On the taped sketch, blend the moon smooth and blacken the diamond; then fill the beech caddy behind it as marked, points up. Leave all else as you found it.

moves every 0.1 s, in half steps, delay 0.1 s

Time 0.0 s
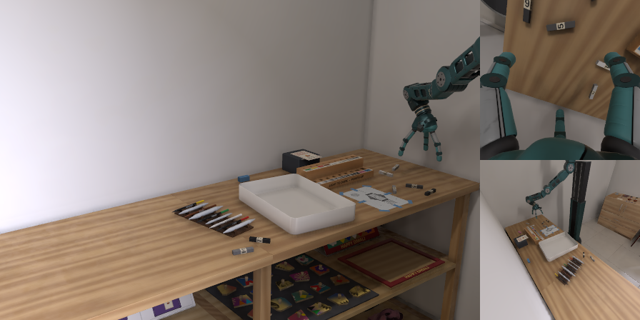C517 R682654777500600500447500585148t500416653i573542653m427542653e686573731

hold
R500504512504486503500t500506500i495497500m505497500
R500508531508464510500t500512500i490494500m510494500
R500504543508446512500t500511500i490494500m510494500
R500498545508436512500t500509500i491495500m509495500
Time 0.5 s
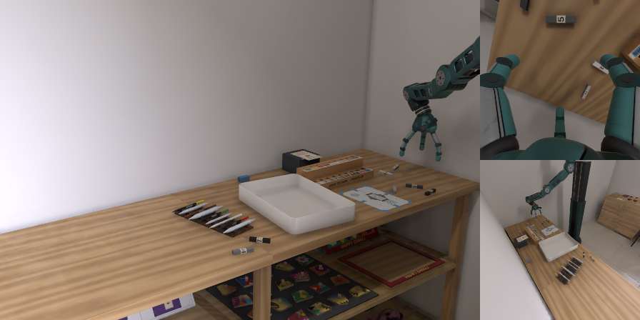C517 R682655782494600503429493570130t500426653i564537653m436537653e686570733

R498484544506432511500t500506500i491495500m509495500
R497472538500430508500t500505500i491495500m509495500
R496456532499428504500t500505500i491495500m509495500
R495446528497428504500t500507500i491495500m509495500
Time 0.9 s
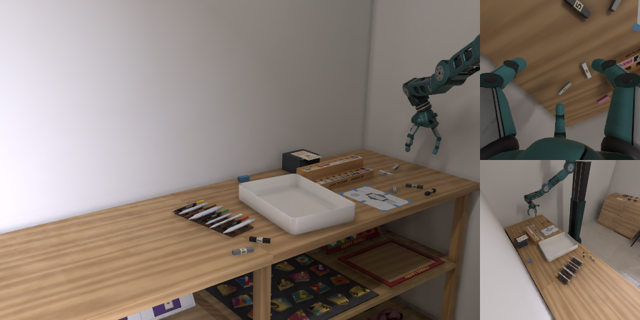C517 R681648791486599500404487524110t500434653i553531653m446531653e686569734

R492440521496428501500t500508500i491495500m509495500
R490434520496428499500t500508500i490494500m510494500
R491438517498430498500t500508500i490494500m510494500
R490440519501430496500t500508500i490494500m510494500
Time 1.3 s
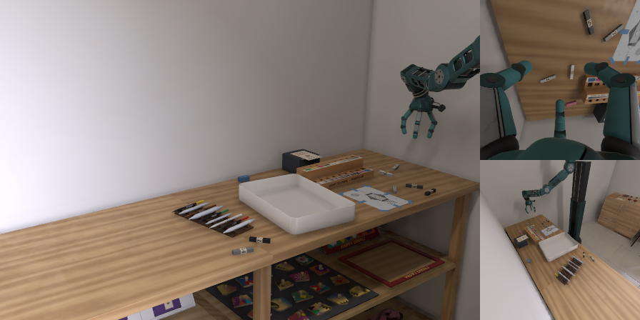C517 R680635795489599490405487472086t500443653i542524653m458524653e685572732

R490446519503428493500t500508500i490494500m510494500
R492450521504428491500t500508500i489494500m511494500
R492452521504430491500t500511500i489494500m511494500
R492452523504430491500t500512500i489493500m511493500
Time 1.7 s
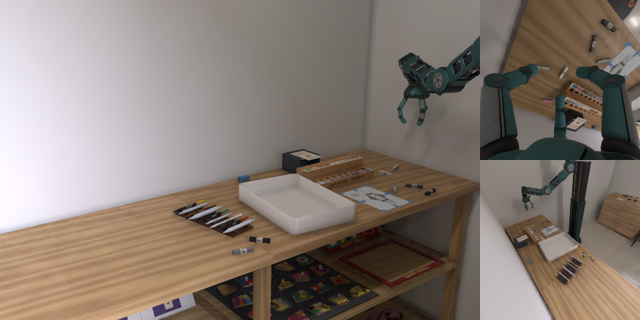C517 R678623800501599490432493427061t500454653i530517653m470517653e683574730

R492452523504430491500t500513500i489493500m511493500
R494454521504434491500t500513499i494497499m506497499
R495460515503442493500t500513499i495497499m505497499
R498468510503454494500t500513500
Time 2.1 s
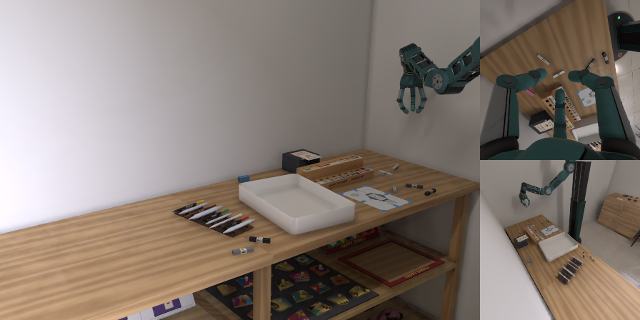C517 R677613805512599496475499403035t500470652i521512652m479512652e683575729

R499480506501472496500t500505498i490494496m510494496
R499492504500488498500t500501500i499499500m501499500
R500498502t500502500i499500500m501500500
Rt500511497i492495496m508495496
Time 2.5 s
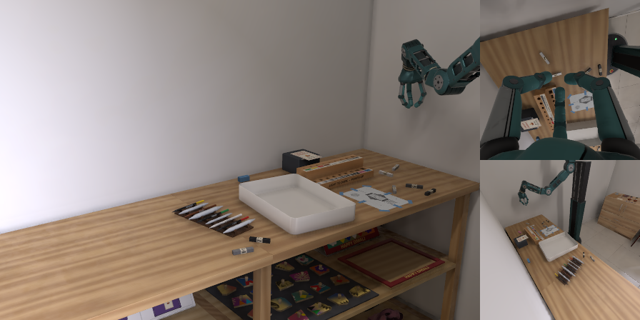C517 R677611806514599499488500401025t500476652i516509651m484509651e683575729

Rt500501500i502501501m498501501
R500502498t500501500i499499500m501499500
R500512500t500496502i506504503m494504503e500514500
R500526500e500528500
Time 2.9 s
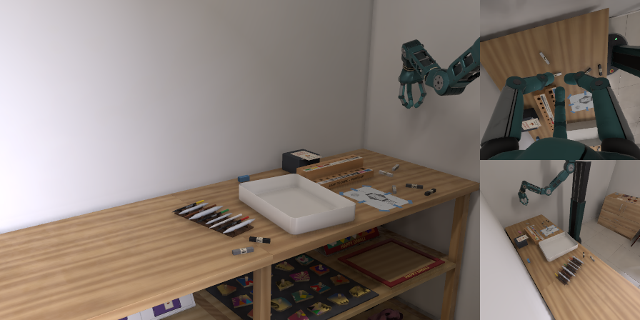C517 R677612805514599499488500401020t500480652i515509651m485509651e683576729

R500540500e500538500
R500548500e500542498
R500548500e500542498
R500542500e500540500
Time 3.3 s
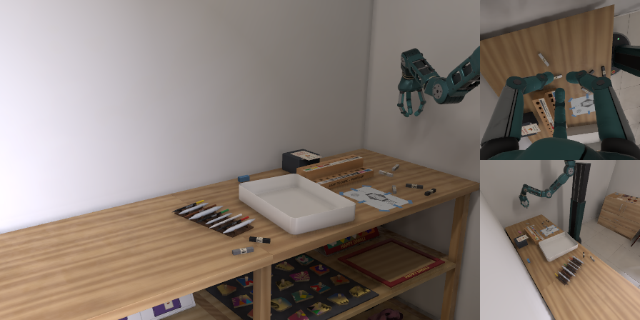C517 R677622805514599498488500401025t500479652i518510652m482510652e684585728

R500540500e500540500
R500540500e500540500
R500540500e500540500
R500540500e500540500
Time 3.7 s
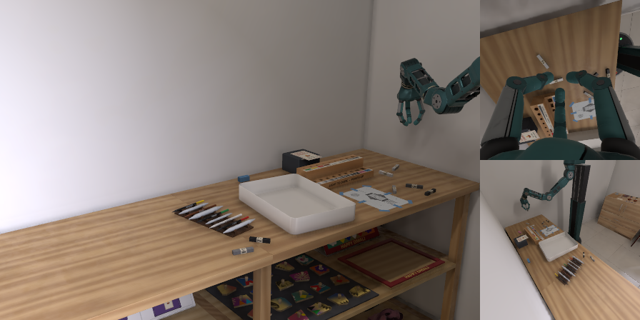C517 R677631805514599498488500401025t500479652i518510652m482510652e684594728

R500540500e500540500
R500538500e500540500
R500538500e500540500
R500538500e500540500
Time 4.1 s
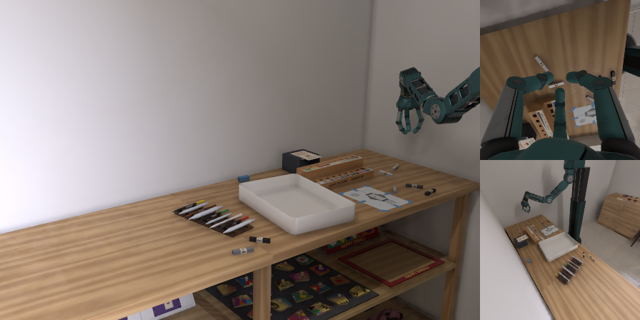C517 R677640805514599498488500401025t500479652i518510652m482510652e684603728

R500540500e500540500
R500536500e500540500
R500526500e500536502
hold
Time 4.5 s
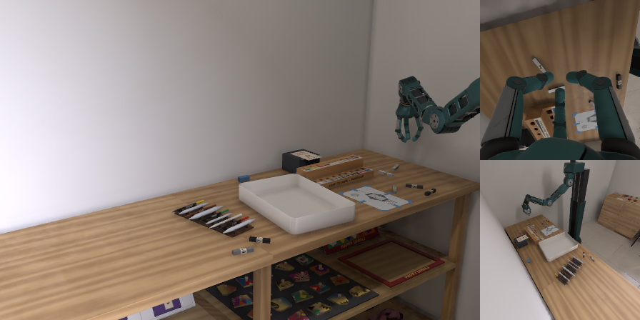C517 R677647805514599498488500401025t500479652i518510652m482510652e683611729

hold
hold
hold
hold
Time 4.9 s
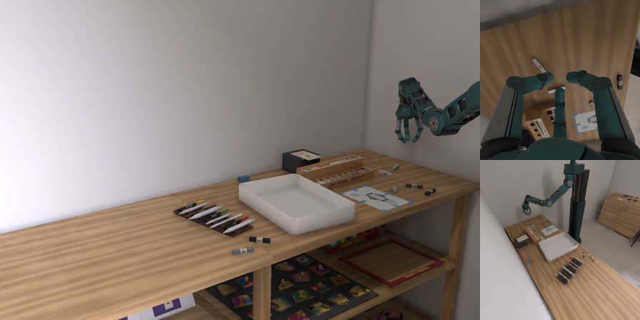C517 R677647805514599499488500401025t500479652i518510652m482510652e683612729

hold
B496500506
B488500518
B479499533
R500496492 B470499546
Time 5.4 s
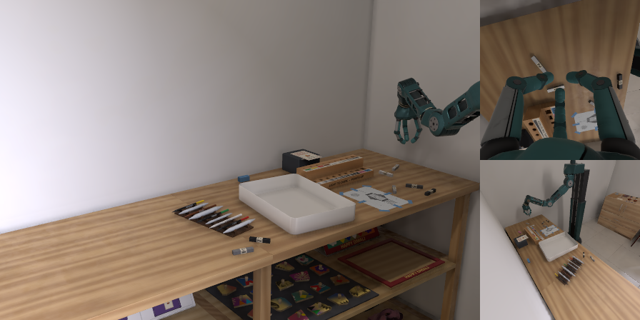C517 R673648802514599498491500400025t500479652i518510652m482510652e682612723

R498496491 B462498556
B456498565
R500498498 B453497571
B452497573
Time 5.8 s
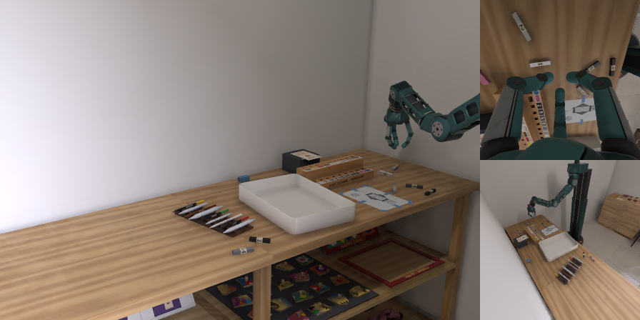C517 R656647778514599501509500400025t500479652i518510652m482510652e679612701

R500500500 B453497571
B455497566
B460498559
B467498549
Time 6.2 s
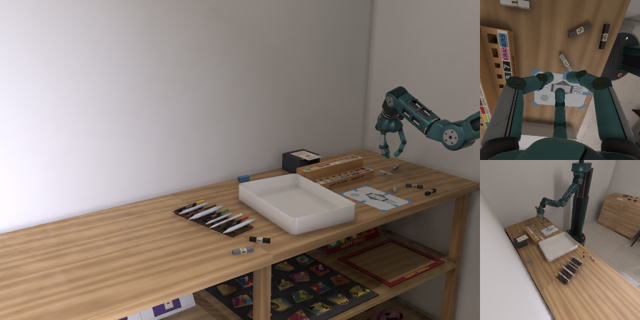C517 R642647747513599505530500405025t500479652i518510652m482510652e680612678

R501502506 B475499538
B484499523
R499504506 B494499509
R499504504 B503499506
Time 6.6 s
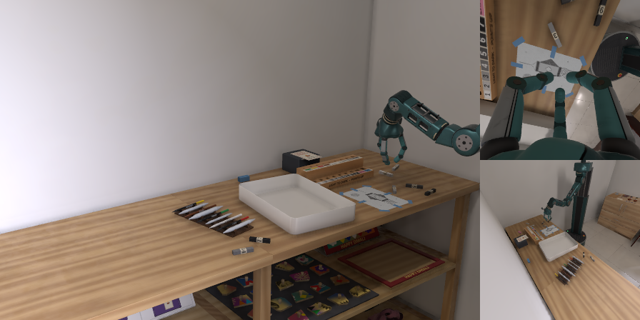C517 R638647731513599506539500408025t500479652i518510652m482510652e682612669

B510499512
B516500523
R494502499 B522500534
B528501542
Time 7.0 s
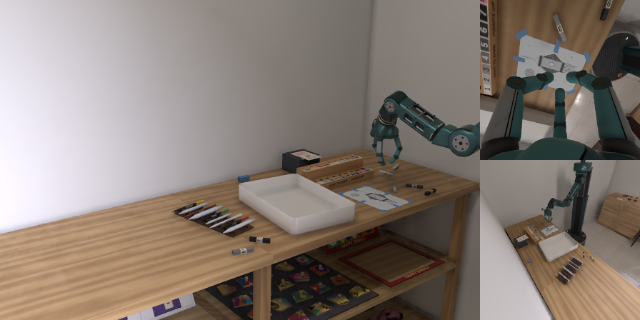C517 R629647729512599506543500410025t500479652i518510652m482510652e674612668

B533501550
R496502499 B538502557
B543502563
R496500497 B547503569
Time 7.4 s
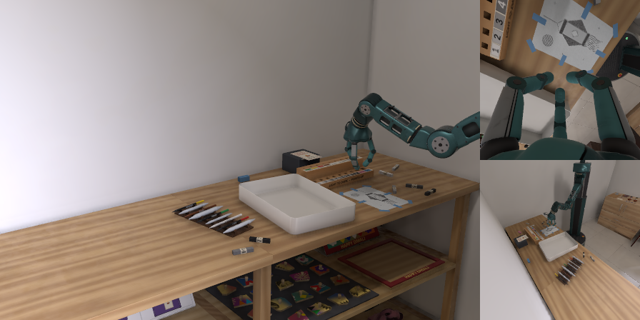C517 R599647716511599508557500417025t500479652i518510652m482510652e651612662

B551503575
B553504578
B555504581
R500500498 B556505582
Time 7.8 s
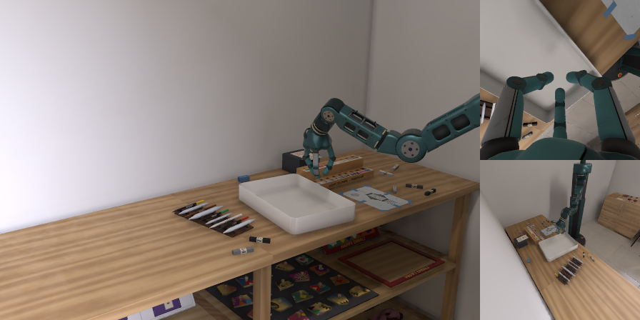C517 R558647688509599510573500432025t500479652i518510652m482510652e621612646

B557505582
B557505581
B556505579
B554504576
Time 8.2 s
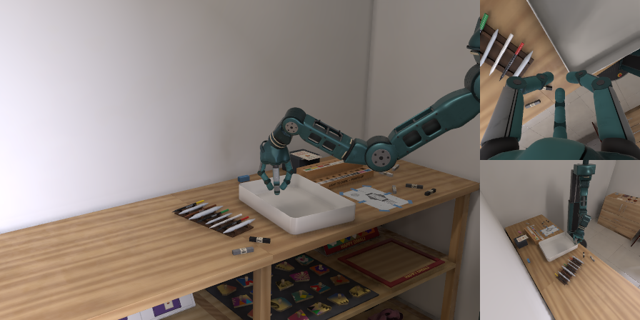C517 R522647648507599512588500453025t500479652i518510652m482510652e593612623

B551504571
B548504568
B545504562
B540503555
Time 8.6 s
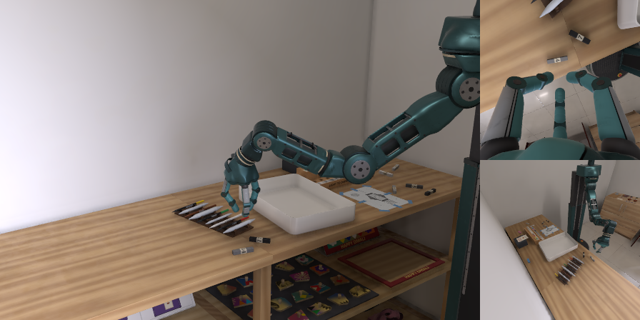C517 R499647605504599514596500473025t500479652i518510652m482510652e575612597

B535502547
B529502540
R503498505 B524502533
B518501524
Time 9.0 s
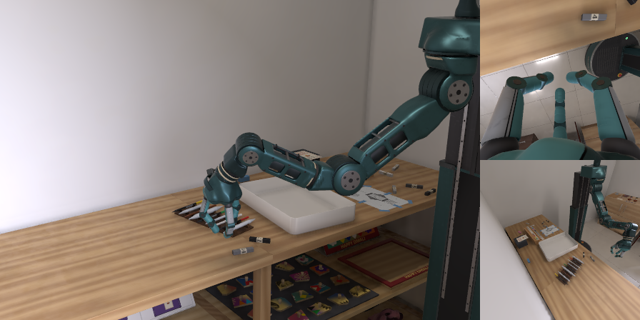C517 R490648575502599514599500487025t500479652i518510652m482510652e566612580

B512501515
R501498504 B505501508
hold
hold
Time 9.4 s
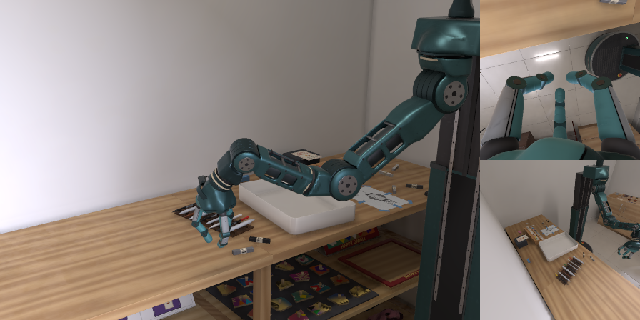C517 R487648567501599514600500491025t500479652i518510652m482510652e564612577

hold
hold
hold
hold
